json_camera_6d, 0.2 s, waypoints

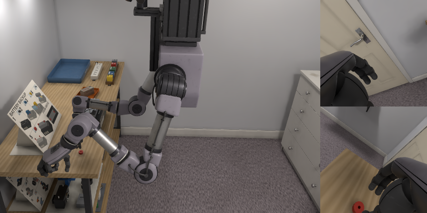R -439 203 1681, -3 87 50, -6 50 -87, 39, tips 15 20 124, 23 74 125, 5 73 125, -11 40 66, -27 38 59. L -400 248 1183, -3 87 49, 96 -11 25, 60, tips 15 -9 124, 24 -84 125, 5 -84 125, -11 -40 66, -27 -37 59. Base. Camera 1099, 4 -87 -50
{"right": {"position": [-0.439, 0.203, 1.681], "rotation": [0.998, 0.059, -0.034, -0.059, 0.496, -0.867], "gripper": 0.039, "thumb": [0.015, 0.020, 0.124], "index": [0.023, 0.074, 0.125], "middle": [0.005, 0.073, 0.125], "ring": [-0.011, 0.040, 0.066], "little": [-0.027, 0.038, 0.059]}, "left": {"position": [-0.400, 0.248, 1.183], "rotation": [-0.272, -0.483, 0.832, 0.962, -0.105, 0.253], "gripper": 0.060, "thumb": [0.015, -0.009, 0.124], "index": [0.024, -0.084, 0.125], "middle": [0.005, -0.084, 0.125], "ring": [-0.011, -0.040, 0.066], "little": [-0.027, -0.037, 0.059]}, "base": [0.000, 0.000, 0.000]}

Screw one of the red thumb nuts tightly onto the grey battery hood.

{"right": {"position": [-0.440, 0.210, 1.685], "rotation": [0.998, 0.056, -0.014, -0.040, 0.491, -0.870], "gripper": 0.039, "thumb": [0.015, 0.021, 0.124], "index": [0.023, 0.074, 0.126], "middle": [0.005, 0.073, 0.125], "ring": [-0.012, 0.040, 0.066], "little": [-0.027, 0.038, 0.059]}, "left": {"position": [-0.400, 0.248, 1.183], "rotation": [-0.271, -0.484, 0.832, 0.962, -0.106, 0.252], "gripper": 0.060, "thumb": [0.015, -0.009, 0.124], "index": [0.024, -0.084, 0.125], "middle": [0.005, -0.084, 0.125], "ring": [-0.011, -0.040, 0.066], "little": [-0.027, -0.037, 0.059]}, "base": [0.000, 0.000, 0.000]}
